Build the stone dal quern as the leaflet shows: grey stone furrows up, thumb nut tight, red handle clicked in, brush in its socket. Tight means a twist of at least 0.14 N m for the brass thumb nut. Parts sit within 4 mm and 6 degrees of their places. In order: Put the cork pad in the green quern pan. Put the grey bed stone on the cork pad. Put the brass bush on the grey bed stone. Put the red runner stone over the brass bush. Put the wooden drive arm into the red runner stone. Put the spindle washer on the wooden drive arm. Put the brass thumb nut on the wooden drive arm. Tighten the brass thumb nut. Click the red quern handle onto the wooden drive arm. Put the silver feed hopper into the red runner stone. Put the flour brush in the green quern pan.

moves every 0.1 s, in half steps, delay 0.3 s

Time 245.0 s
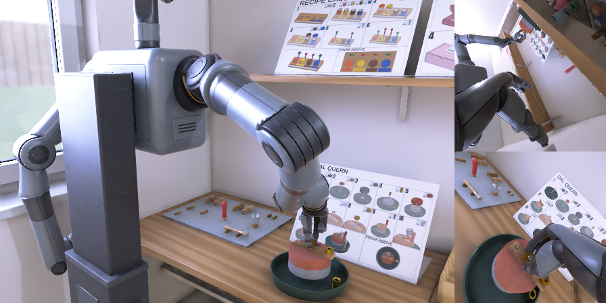C513 R560622487500600500541500591017t516531623i525565624m506565624r487540563e528529391 L408624540532467589411522541096t517513622i529394623m506393625r482393621e370557490

R502500500500528500500t508534485i499483494r500501497
R502500500498528500500
R504500497498530500500
R502500498500530500500t511534485r500501499
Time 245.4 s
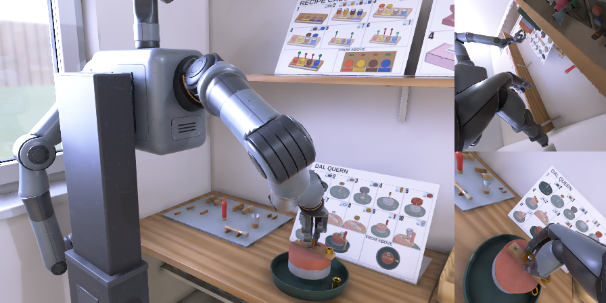C513 R560622488500600501554500584017t513531623i525564624m506565624r487541560e521536391 L408624540532467589411522541096t517513622i529394623m506393625r482393621e370557489

R500500500500528500500
R500500500500528500500
R500500500500530500500
R500500500500530500500
